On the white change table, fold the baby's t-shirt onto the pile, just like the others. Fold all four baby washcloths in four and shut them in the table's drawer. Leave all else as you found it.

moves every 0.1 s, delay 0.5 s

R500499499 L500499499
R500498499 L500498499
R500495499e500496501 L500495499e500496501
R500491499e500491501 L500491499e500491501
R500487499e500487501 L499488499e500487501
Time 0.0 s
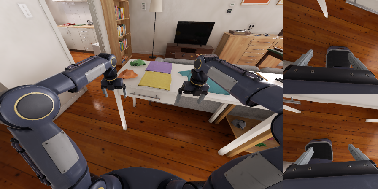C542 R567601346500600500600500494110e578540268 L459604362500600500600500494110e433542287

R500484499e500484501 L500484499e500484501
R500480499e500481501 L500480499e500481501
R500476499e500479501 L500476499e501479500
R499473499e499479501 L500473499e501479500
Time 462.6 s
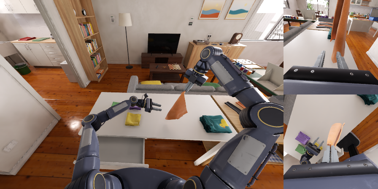C542 R571597367479598502565515425002e599567294 L540649376596528494494500400034e421633332

hold
hold
hold
hold
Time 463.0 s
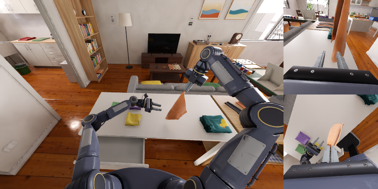C542 R571597367479598502565515425002e599567294 L540649376596528494494500400034e421633332

hold
hold
hold
hold
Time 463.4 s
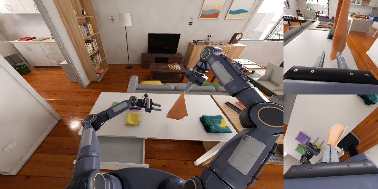C542 R571597367479598502565515425002e599567294 L540649376596528494494500400034e421633332

hold
hold
hold
hold
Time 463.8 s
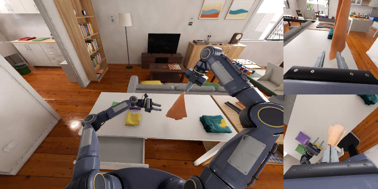C542 R571597367479598502565515425002e599567294 L540649376596528494494500400034e421633332

hold
hold
hold
hold
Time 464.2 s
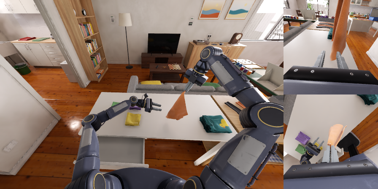C542 R571597367479598502565515425002e599567294 L540649376596528494494500400034e421633332

hold
hold
hold
hold
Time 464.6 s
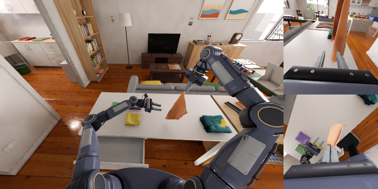C542 R571597367479598502565515425002e599567294 L540649376596528494494500400034e421633332

hold
hold
hold
hold
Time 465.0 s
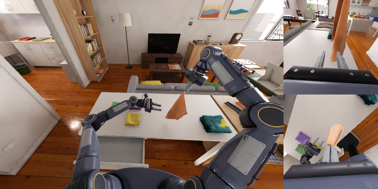C542 R571597367479598502565515425002e599567294 L540649376596528494494500400034e421633332

hold
hold
hold
hold
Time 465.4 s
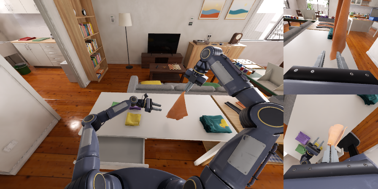C542 R571597367479598502565515425002e599567294 L540649376596528494494500400034e421633332

hold
hold
hold
hold
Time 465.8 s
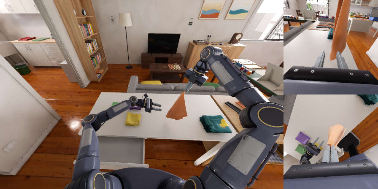C542 R571597367479598502565515425002e599567294 L540649376596528494494500400034e421633332

hold
hold
hold
hold
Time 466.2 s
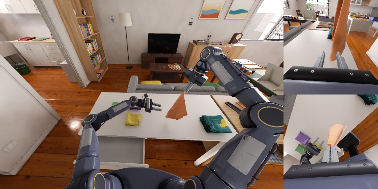C542 R571597367479598502565515425002e599567294 L540649376596528494494500400034e421633332

hold
hold
hold
hold
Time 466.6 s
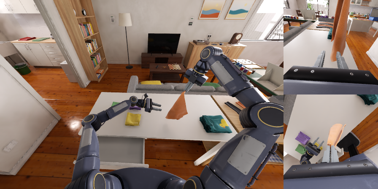C542 R571597367479598502565515425002e599567294 L540649376596528494494500400034e421633332

hold
hold
hold
hold
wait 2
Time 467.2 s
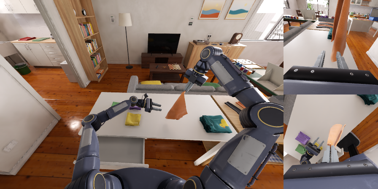C542 R571597367479598502565515425002e599567294 L540649376596528494494500400034e421633332

hold
hold
hold
hold
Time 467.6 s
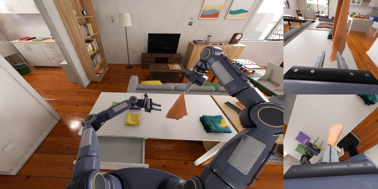C542 R571597367479598502565515425002e599567294 L540649376596528494494500400034e421633332

hold
hold
hold
hold
